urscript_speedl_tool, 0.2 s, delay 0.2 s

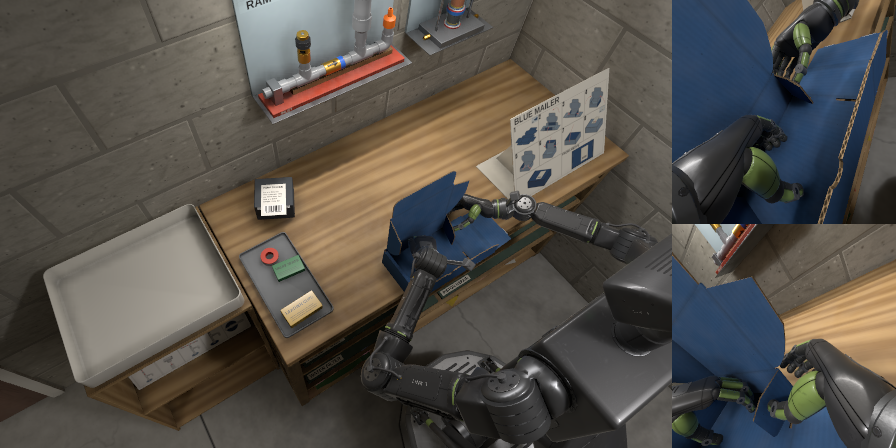R 347 1155 706, -80 33 -50, -54 -1 84, 51, tips 14 14 124, 21 80 125, 4 80 125, -12 79 122, -28 81 109. L 268 1194 588, 1 100 1, -10 1 -100, 66, tips 14 -3 124, 21 -85 125, 4 -83 125, -13 -85 122, -27 -88 109. Base. Camera 1990, 0 86 51, 100 0 0

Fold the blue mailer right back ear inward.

speedl(in_tool([0.015, 0.005, 0.038, 0.00, 0.00, 0.00]), a=5) # right
rq_move(162) # right
set_thumb([0.002, -0.019, 0.002]) # right
set_index([0.000, 0.005, -0.002]) # right
set_middle([0.000, 0.000, 0.000]) # right
set_ring([0.000, -0.006, 0.000]) # right
set_little([0.000, -0.007, 0.000]) # right
speedl(in_tool([-0.001, 0.002, 0.000, 0.00, 0.00, 0.00]), a=5) # left
rq_move(120) # left
set_thumb([0.000, 0.005, 0.000]) # left
set_index([0.000, -0.006, -0.001]) # left
set_middle([0.000, 0.000, 0.000]) # left
set_ring([0.000, 0.000, 0.000]) # left
set_little([0.000, 0.000, 0.000]) # left
set_base([0.000, 0.000, 0.00])
